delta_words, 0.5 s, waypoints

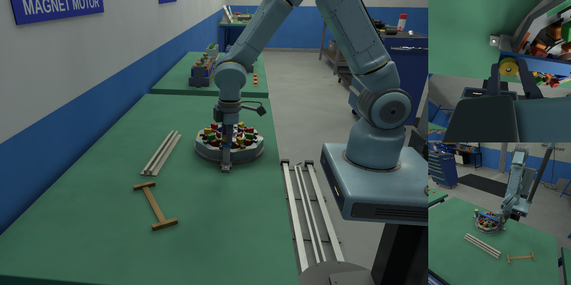R 44 394 861, 0 100 -1, -28 0 96, 28. Base. Camera 498, 0 43 90, 100 -1 0

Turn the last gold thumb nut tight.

R left 13 away 4 cw 65 close 28 B500500500
